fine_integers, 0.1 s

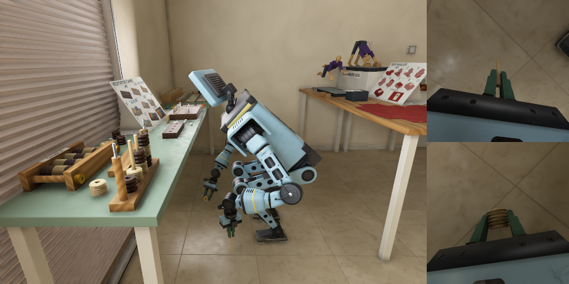R 447 -248 83, 36 50 -79, 82 -58 1, 40. L 269 349 223, 0 0 -100, -90 -44 0, 9. Base. Camera 283 1408 1109, 5 -95 -32, -100 -4 -5
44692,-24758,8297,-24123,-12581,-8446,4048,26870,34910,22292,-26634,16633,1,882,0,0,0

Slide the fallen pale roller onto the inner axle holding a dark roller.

44449,-25010,9106,-24263,-12499,-8307,2913,26877,34903,22276,-26635,16632,1,0,-3,1,-1
